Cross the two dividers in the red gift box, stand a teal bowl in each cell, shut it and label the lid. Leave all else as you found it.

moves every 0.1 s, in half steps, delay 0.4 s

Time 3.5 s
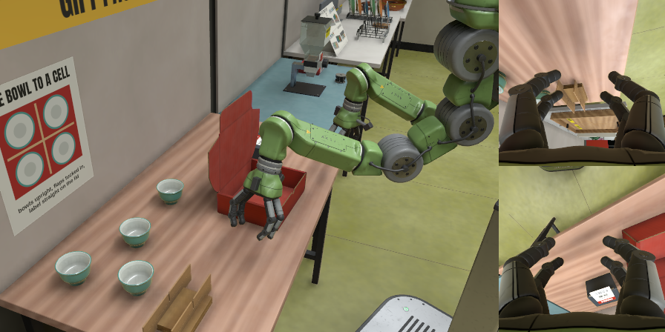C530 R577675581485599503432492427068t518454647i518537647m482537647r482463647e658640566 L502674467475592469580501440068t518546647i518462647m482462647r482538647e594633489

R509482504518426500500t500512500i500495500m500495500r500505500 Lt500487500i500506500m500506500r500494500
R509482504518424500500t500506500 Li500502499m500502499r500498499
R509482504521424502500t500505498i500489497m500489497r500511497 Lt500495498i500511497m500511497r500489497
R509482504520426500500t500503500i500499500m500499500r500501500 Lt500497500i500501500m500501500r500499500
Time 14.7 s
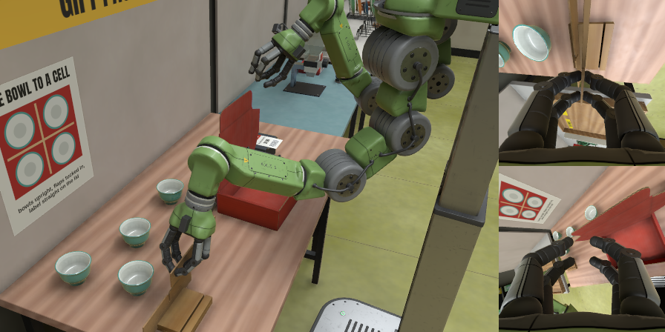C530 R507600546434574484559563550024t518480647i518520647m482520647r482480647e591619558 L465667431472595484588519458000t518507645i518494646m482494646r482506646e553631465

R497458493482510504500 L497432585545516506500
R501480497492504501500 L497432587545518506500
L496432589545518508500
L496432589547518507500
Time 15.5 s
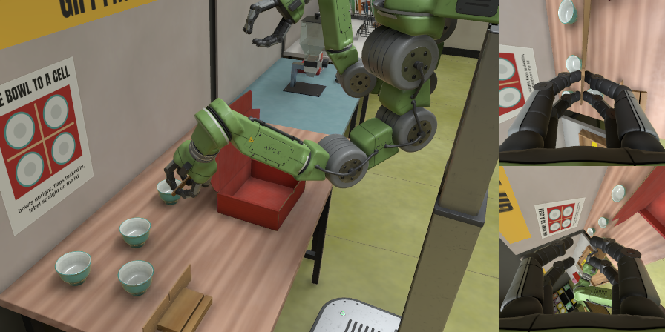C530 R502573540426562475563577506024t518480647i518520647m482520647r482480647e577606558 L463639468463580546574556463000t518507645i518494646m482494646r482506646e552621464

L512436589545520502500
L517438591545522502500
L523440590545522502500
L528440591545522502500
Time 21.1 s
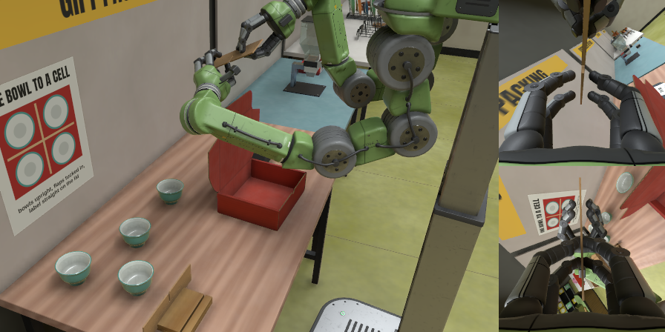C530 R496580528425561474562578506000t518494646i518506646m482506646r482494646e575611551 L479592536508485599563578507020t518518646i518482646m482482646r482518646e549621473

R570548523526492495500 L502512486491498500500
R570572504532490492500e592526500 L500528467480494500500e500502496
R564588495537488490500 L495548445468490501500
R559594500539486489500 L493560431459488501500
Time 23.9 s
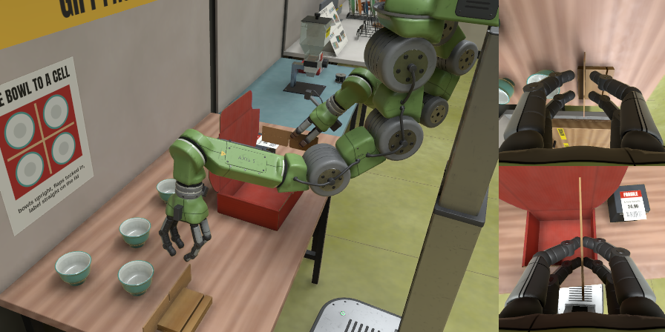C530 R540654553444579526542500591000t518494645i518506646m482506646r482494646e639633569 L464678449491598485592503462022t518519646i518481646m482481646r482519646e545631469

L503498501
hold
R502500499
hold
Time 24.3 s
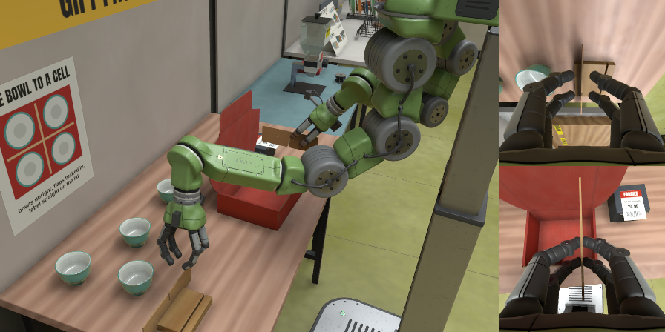C530 R540654553444579526542500591000t518494645i518506646m482506646r482494646e639633569 L464681447492597479593500463022t518519646i518481646m482481646r482519646e544632469

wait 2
L503516501
L503536501500498500500
L503552501
L502556499
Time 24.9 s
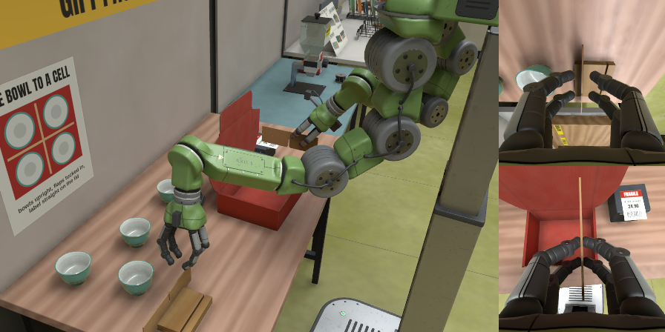C530 R540654553444579526542500591000t518494645i518506646m482506646r482494646e638633569 L464681447492597479593500463022t518519646i518481646m482481646r482519646e545632469

L502550499
L503538501
L503520501
hold
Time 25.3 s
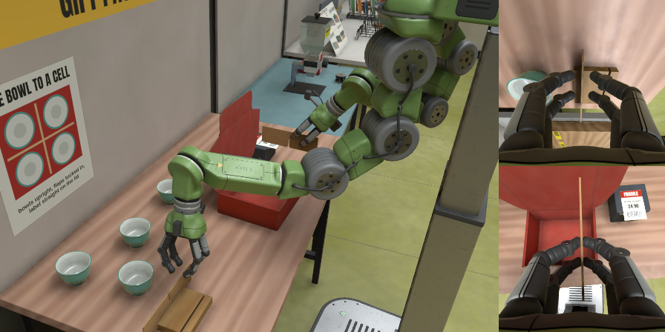C530 R540654553444579526542500591000t518494645i518506646m482506646r482494646e638633569 L464689447492597479593500464022t518519646i518481646m482481646r482519646e545633469

hold
hold
Rt500523485i500466476m500466476r500533477 Lt500499500i500502500m500502500r500498500
Rt500521487i500468479m500468479r500531480 Lt500496500i500504500m500505500r500495500
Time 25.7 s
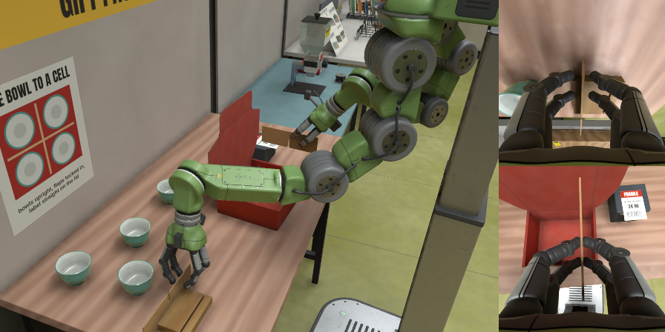C530 R540654553444579526542500591000t518494645i518506646m482506646r482494646e638633569 L464696447492597479593500464022t518519646i518481646m482481646r482519646e545635469

Rt500520488i500469480m500469480r500530481 Li500504500
Rt500520489i500470481m500470481r500529482 Lt500496500i500505500m500505500r500495500
Rt500519489i500471482m500471482r500528483 Lt500496500i500505500m500505500r500495500
Li500505500m500505500r500495500
Ri500472483m500472483r500527484 Lt500496501i500505500m500505500r500495500
Rt500518490 Lt500496501i500505500m500505500r500495500
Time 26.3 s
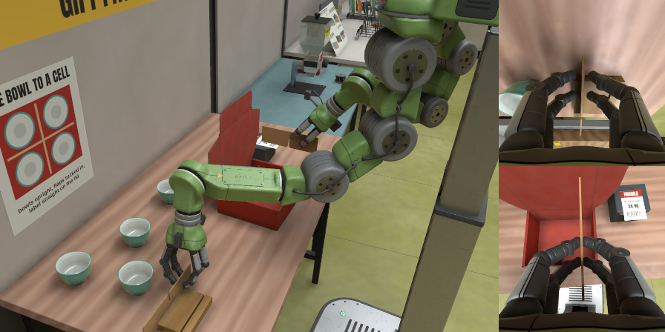C530 R540654553444579526542500591000t518494646i518506646m482506646r482494646e638633569 L464696447492597479593500464015t518516646i518484646m482485647r482515647e545635469

Lt500496500i500505500m500505500r500495500
Lt500494500i500505500m500501500r500499500
Lt500495498i500506497m500507497r500493497
Lt500488493i500517490m500518490r500482490
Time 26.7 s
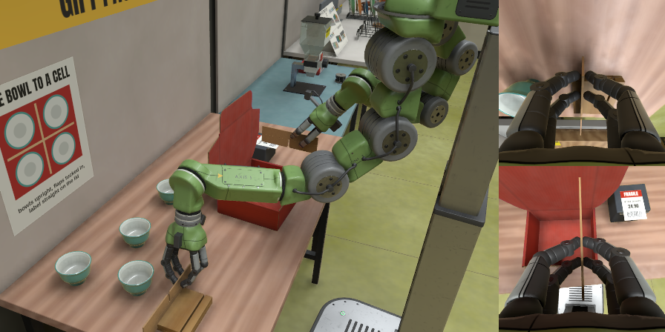C530 R540654553444579526542500591000t518494646i518506646m482506646r482494646e638633569 L464696447492597479593500464005t518511646i518490647m482491647r482510647e545635469

Lt500482489i500527483m500528483r500472483
Lt500481489i500527483m500528483r500472483
hold
hold
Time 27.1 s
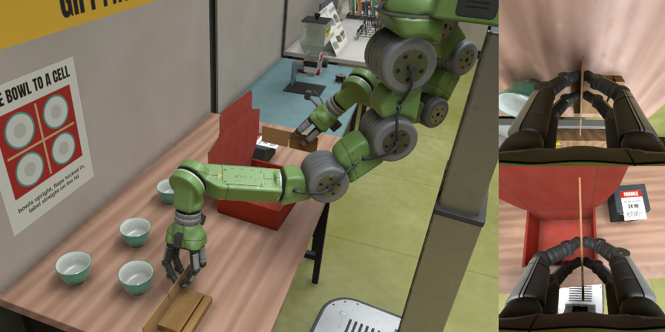C530 R540654553444579526542500591000t518494646i518506646m482506646r482494646e638633569 L464696447492597479593500464000t518508648i518492647m482492647r482508647e545635469

Ri500473484m500473484r500526485 L503494501
L503476501
L504454500
L507436501
L512430501500502500500
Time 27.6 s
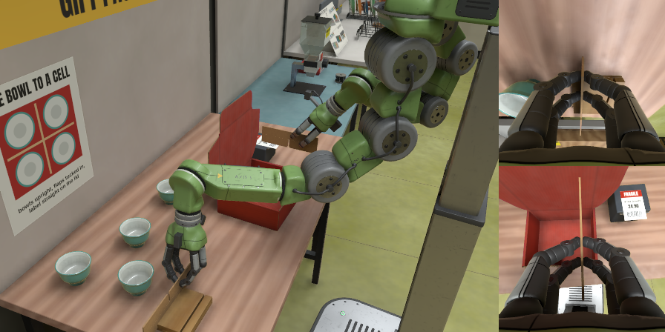C530 R540654553444579526542500591000t518494646i518506646m482506646r482494646e638633569 L464696447492597479593500464000t518507646i518494646m482494646r482507646e545635469

L512442501500520496500
L513462501503542492500
L514476502504554489500
L514478502502558490500
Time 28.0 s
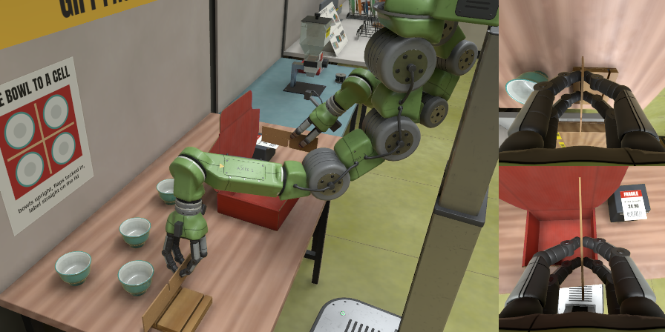C530 R540654553444579526542500591000t518494646i518506646m482506646r482494646e638633569 L464686447491597479593500464000t518507646i518494646m482494646r482507646e546634469

L516478502503560492500
L521482502503562492500
L521482502501562493500
L519482503502562495500
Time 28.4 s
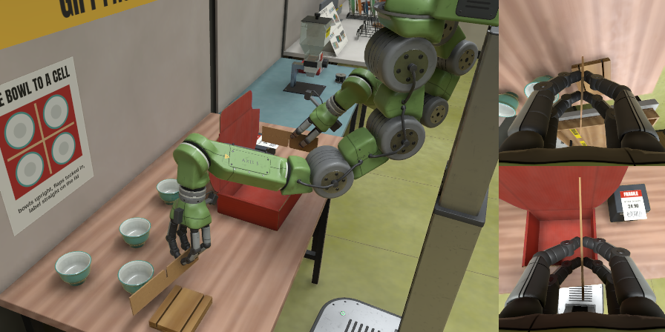C530 R540654553444579526542500591000t518494646i518506646m482506646r482494646e638633569 L467678448491598483578497438000t518507646i518494646m482494646r482507646e547632469

L519482503502560495500
L521482502500560496500
L520482504501562497500
L520482504502562499500
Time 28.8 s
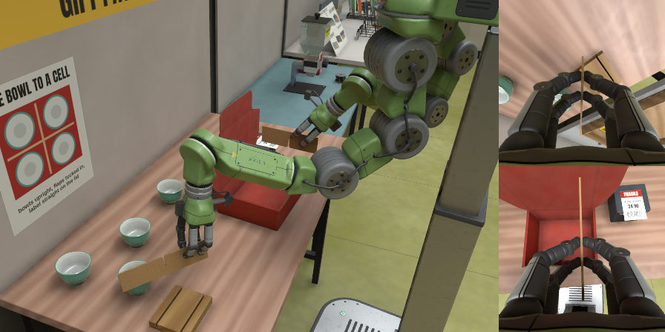C530 R540654553444579526542500591000t518494646i518506646m482506646r482494646e638633569 L470675448490599489543494410000t518507646i518494646m482494646r482507646e550632468

L520484504500560500500
L518486505498560501500
L517488508498562501500
L517488508498562501500
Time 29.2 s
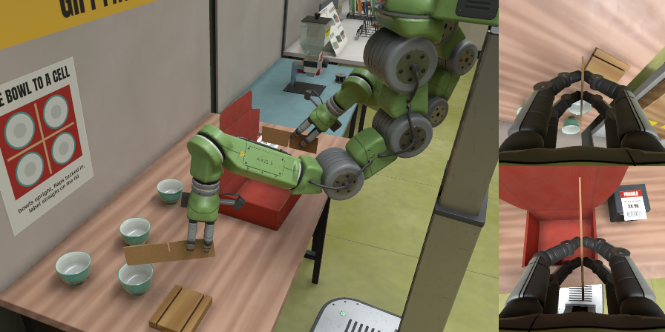C530 R540654553444579526542500591000t518494646i518506646m482506646r482494646e638633569 L474671449488599495500495400000t518507646i518494646m482494646r482507646e553632468

L515490509499560503500
L516490510497560503500
L517492514497562503500
L519492522499562503500
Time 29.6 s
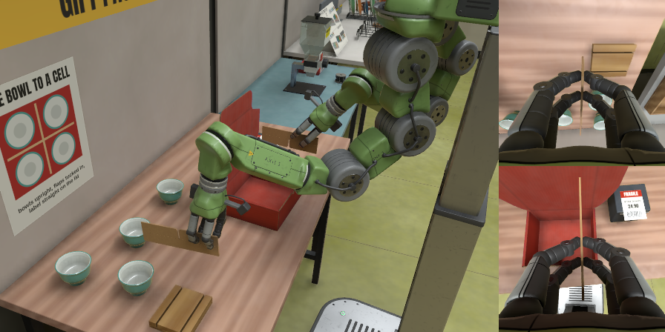C530 R540654553444579526542500591000t518494646i518506646m482506646r482494646e638633569 L477669450486599499457494410000t518507646i518494646m482494646r482507646e556633468

L523496547502560499500
L528502573505560496500
L530512592506562493500
L528518601506560493500e518494516
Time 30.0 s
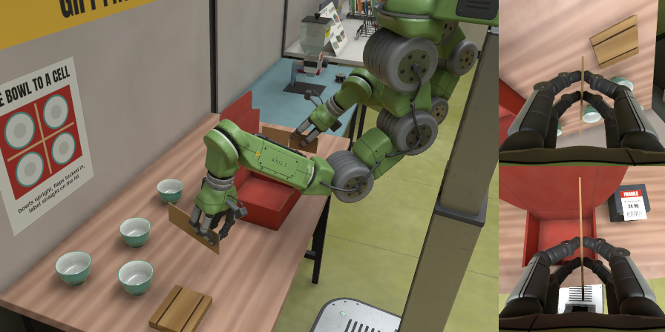C530 R540654553444579526542500591000t518494646i518506646m482506646r482494646e638633569 L480667453485599504423491437000t518507646i518494646m482494646r482507646e558634468

L529518608506552495500e518492516
L531516609506544495500e517496514
L535514607505536496500e517502512
L537510606505530498500e514504511
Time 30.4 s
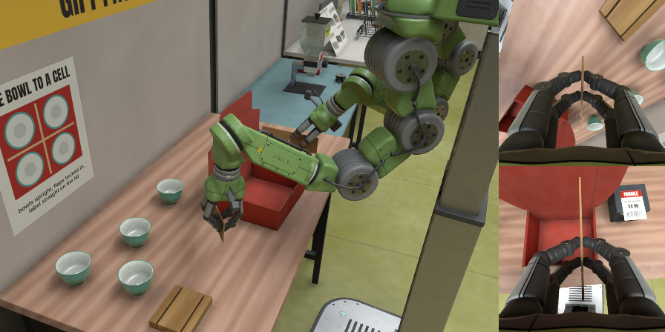C530 R540654553444579526542500591000t518494646i518506646m482506646r482494646e638633569 L486668469492599512403495476000t518507646i518494646m482494646r482507646e562634471

L539506607505528498500e511502510
L541506606505528498500e505500511
L540504605505528498500
R499502498 L540506605506528495500
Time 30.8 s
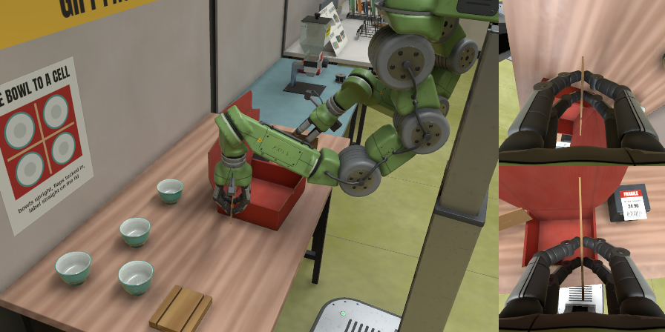C530 R540654553444579526542500591000t518494646i518506646m482506646r482494646e639632570 L492672491499599516400498507000t518507646i518494646m482494646r482507646e565633474

R490512493 L535512598506528495500
R481526487 L531524585505526498500
R469540479 L521540556504516498500
R460550474 L510556528
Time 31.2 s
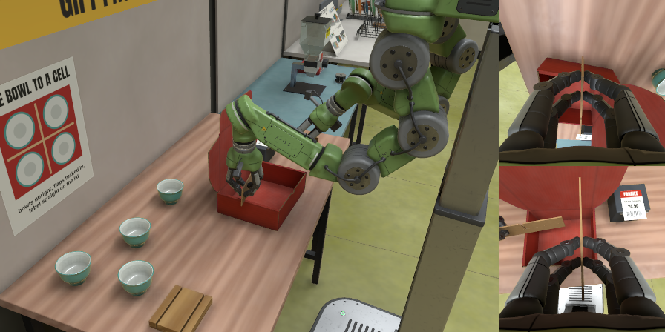C530 R540654553444579526542500591000t518494646i518506646m482506646r482494646e639632570 L501673513505598519404499528000t518507646i518494646m482494646r482507646e567634476

R456556471 L504566509
R458556471502500499500 L501566502
R459556472 L501558497
R463550475 L501546497
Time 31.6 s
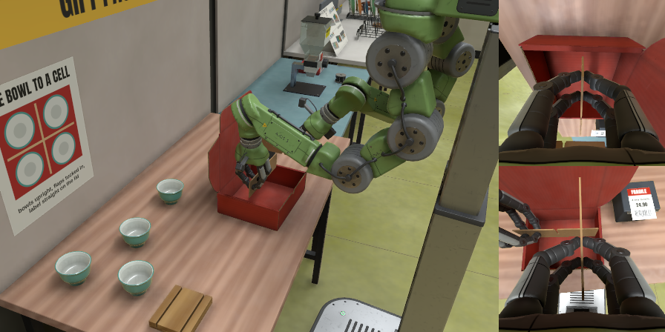C530 R535661550444579526543500590000t518494646i518506646m482506646r482494646e635634568 L506679529510598520410501543000t518507646i518494646m482494646r482507646e565635479

R477530484 L502524499
R495510494
hold
hold
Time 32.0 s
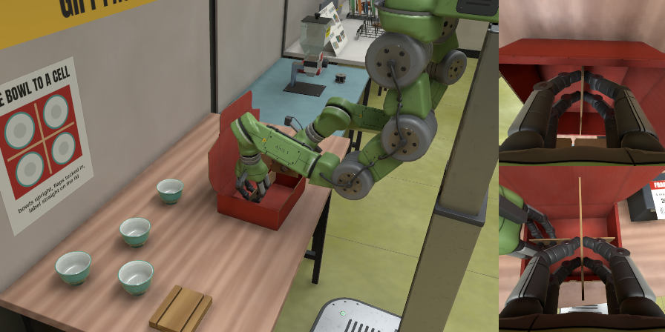C530 R525673545445579527543499590000t518494646i518506646m482506646r482494646e627638564 L506693529510597520409501542000t518507646i518494646m482494646r482507646e566640479

hold
hold
L499500498
hold
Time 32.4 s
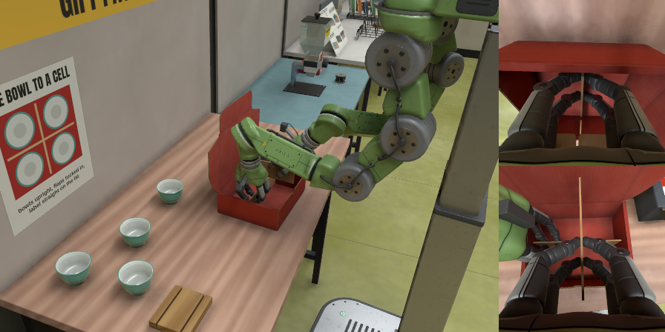C530 R523675543445579527543499590000t518494646i518506646m482506646r482494646e625639562 L506695529510597520409500542000t518507646i518494646m482494646r482507646e567640478

L500500500
hold
hold
hold
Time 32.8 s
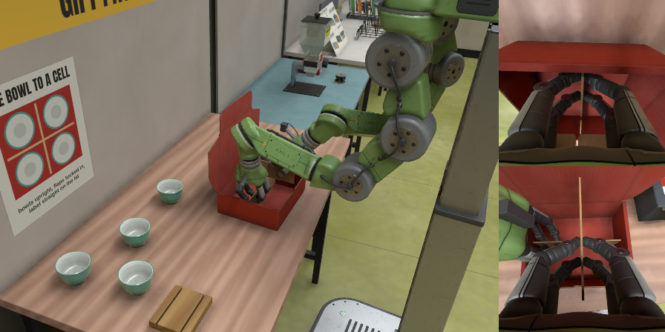C530 R523675543445579527543499590000t518494646i518506646m482506646r482494646e625639563 L506695529510597520409500542000t518507646i518494646m482494646r482507646e567640478

R493510494
R486518489
R490514492
hold
R502500499
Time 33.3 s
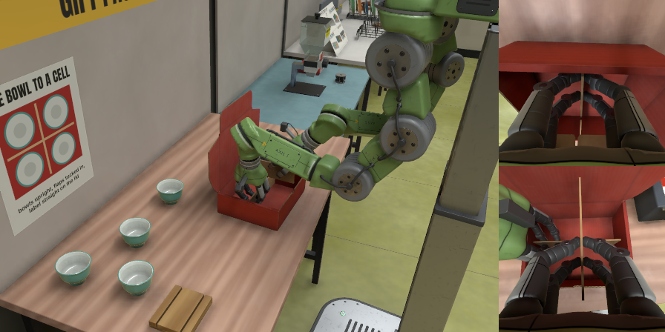C530 R523675543445579527543499590000t518494646i518506646m482506646r482494646e625639563 L506695529510597520409500542000t518507646i518494646m482494646r482507646e567640478

hold
hold
hold
R502510499504500498500 L504504498502500504500
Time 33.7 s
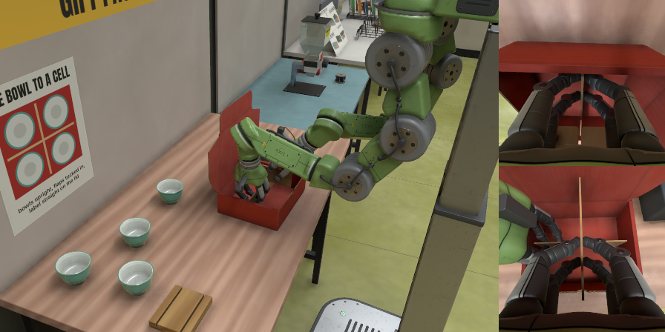C530 R521678542445579527543499590000t518494646i518506646m482506646r482494646e623640561 L506695529510597520409500542000t518507646i518494646m482494646r482507646e567640478

R502522499505498498500 L506508499502498505500
R502526499 L506510499
R503522501502500499500 L504508500501500502500
R503512501
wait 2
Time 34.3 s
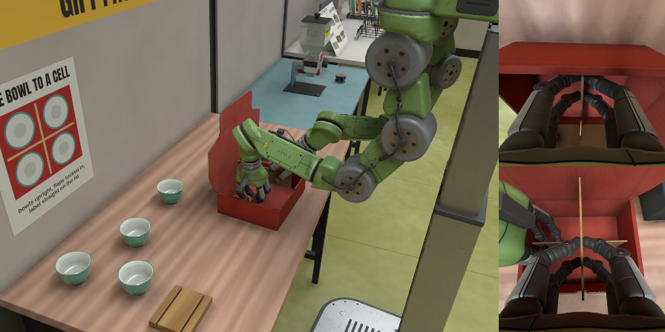C530 R521680542445579528542497591000t518494646i518506646m482506646r482494646e622640561 L506696529508597521409498541000t518507646i518494646m482494646r482507646e568641478

R502498499
hold
hold
R502498499
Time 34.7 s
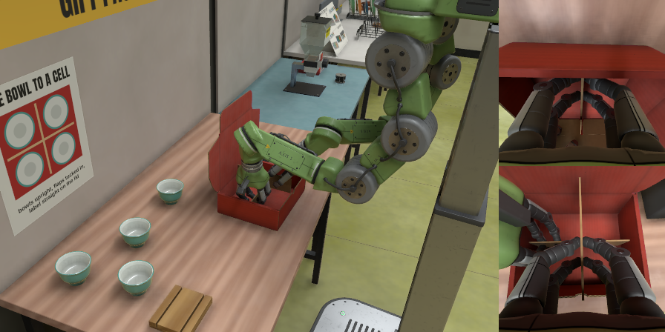C530 R521683542446579529542496591000t518494646i518506646m482506646r482494646e622640561 L507697529507597522409498541000t518507646i518494646m482494646r482507646e569641477

hold
R502498499
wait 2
R502508499
R504516498
R504522498
R502524499
R503528501
R504532500500500500500
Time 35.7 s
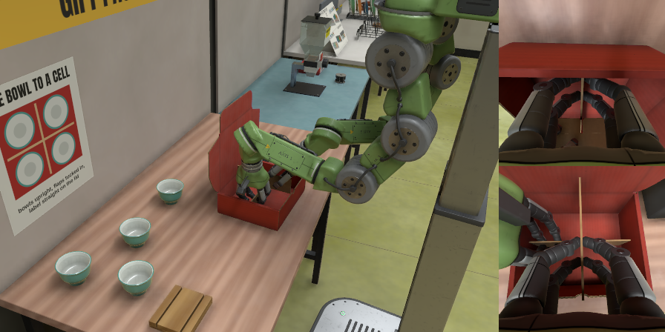C530 R521684542446579529542496591000t518494646i518506646m482506646r482494646e622640561 L507697529507597522409498541000t518507646i518494646m482494646r482507646e569641477

R503536501
R503542501
R503542501
R503538501
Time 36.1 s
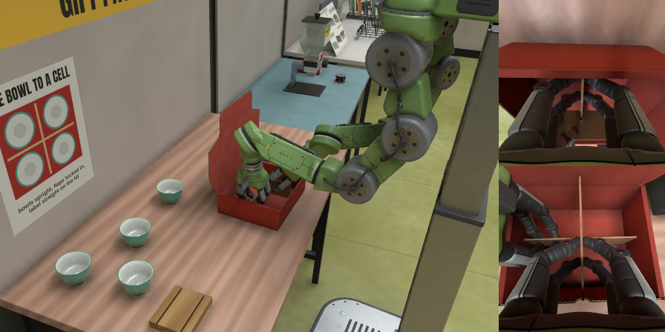C530 R521689542445579529542496591000t518494646i518506646m482506646r482494646e622641561 L507697529507597522409498541000t518507646i518494646m482494646r482507646e569641477

R503526501
hold
hold
hold
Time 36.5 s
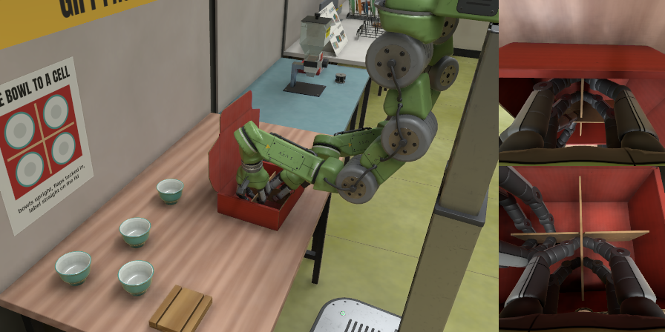C530 R521697542445578529542496591000t518494646i518506646m482506646r482494646e622642561 L507697529507597522409498541000t518507646i518494646m482494646r482507646e569641477

R504514500500500496500
R504518500499500494500
hold
Rr500527484
hold
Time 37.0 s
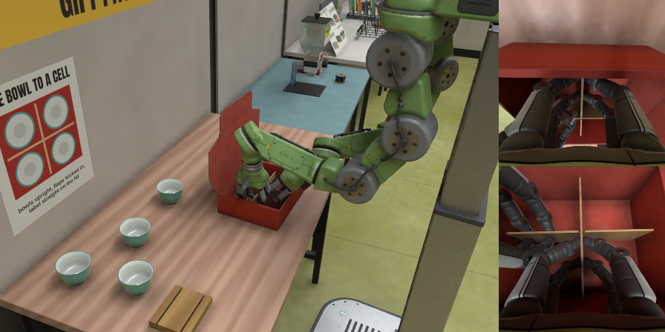C530 R521697542445578529542496591000t519494646i518507646m482507646r482494646e622643561 L507697529507597522409498541000t518507646i518494646m482494646r482507646e569641477

hold
R503508501499500498500t500509496i500485493m500485493r500514493 Lt500491496i500514493m500515493r500485493
R503500501500500500500t500499500i500499500m500499500r500501500 Lt500501500i500501500m500501500r500499500
R502500499i500501500m500501500r500499500 Li500499500m500499500r500501500
Rt500499500i500501500m500501500r500499500 Lt500501500i500499500m500499500r500501500
R502500499t500499499i500501499m500501499r500499499 Lt500501499i500498499m500499499r500501499
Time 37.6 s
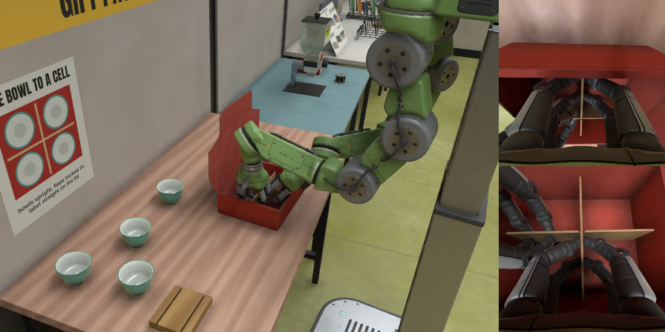C530 R521697542446579529542496591000t519494645i518507646m482507646r482494646e622642561 L507697529507597522409498541000t519507646i518494646m482494646r482507646e569641477

R502498499t500497500i500502500m500502500r500498500 L503496501t500502499i500498499m500498499r500502499
R503482501499500498500t500493500i500506500m500506500r500494500 L503480501t500505500i500494500m500493500r500506500
R503466501t500492500r500494500 L502458499m500492501
R504454500501500497500t500492501 L501442497i500496501m500491501
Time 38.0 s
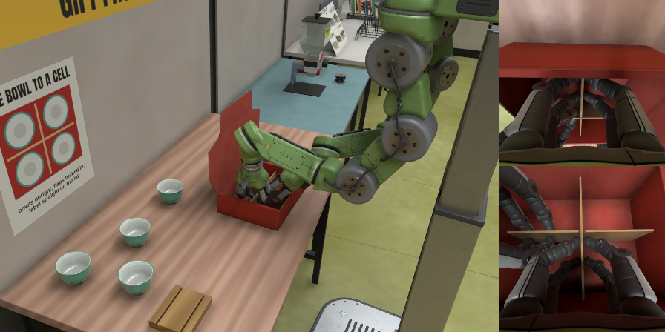C530 R521697542445579529542496591001t519492646i518509646m482509647r482492646e622643561 L507697529507597522409498542001t519509646i518492646m482492647r482509647e569641477

R510450502t500493501 L499436492500498500500m500492500r500501500
R528446514501502497500 L487430475498488501500m500493500
R543442527500506500500r500500501 L472430453497476499500
R540450541490522502500t500503500 L457436434497458497500m500502500
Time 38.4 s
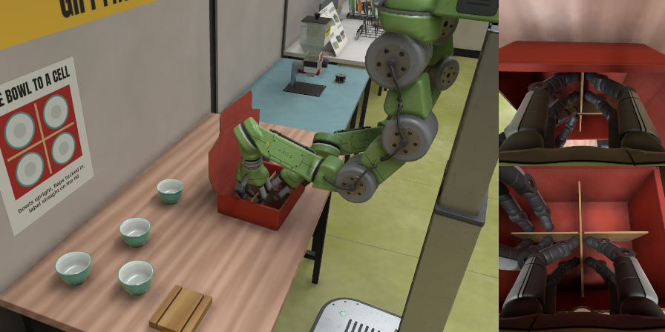C530 R521694542446579528542497591010t519487645i518513646m482513646r482487646e623642562 L506693529507597522409498542010t519514646i518487646m482489646r482514646e568640477

R526460552479542507500t500504500 L446442423494440496500m500504500
R513470562470558511500 L437446419493432494500
R503474571466566513500 L434452418494428496500
R501478576466568511500 L430462417495428498500
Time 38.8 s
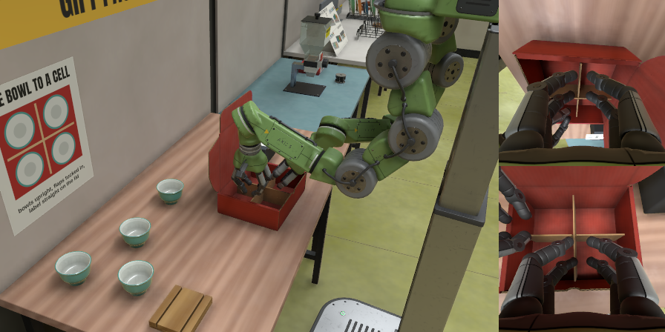C530 R526683545447580528543497590019t519481646i518515646m482515646r482485646e627640564 L503679524505597522406497534013t519514646i518486646m482481646r482515646e567637477

R501478576465568514500 L427474416493426499500
R503478575465568516500 L423486416495426498500
R504478577468568517500 L422498419496426500500
R502476578468568517500 L418510421496428502500
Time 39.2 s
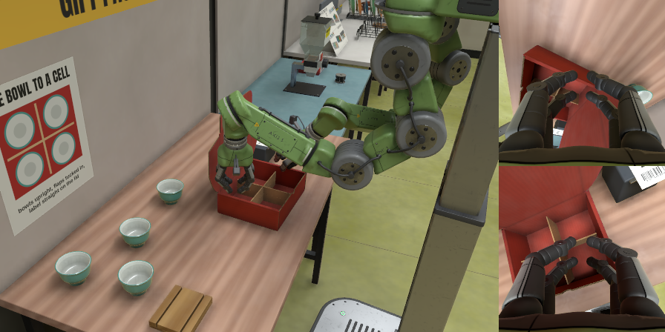C530 R530676557452582530572517568015t519485646i518515646m482515646r482485647e631639564 L491668508499598520401501489013t519514646i518486646m482484646r482515646e562631477

R502476578470568516500 L417518423495428502500e444504488
R501478576470568516500 L416524426495430504500
R501478576471570518500 L417530428495430504500
R504476577471570518500 L417532428496432506500
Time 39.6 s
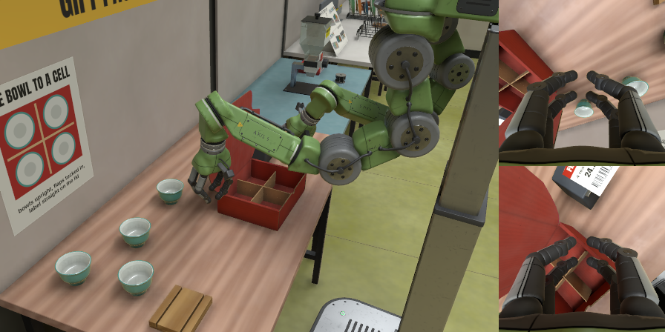C530 R530672574458586530591537519015t519485646i518515646m482515646r482485647e630639562 L474665490492599514420502440013t519514646i518486646m482485646r482515646e552627475

R505478579471568519500 L418536429497434508500
R505478579471568519500 L421536432497438508500
R505478579471568519500 L426534439497442508500
R503476580472570521500 L441526452497452508500
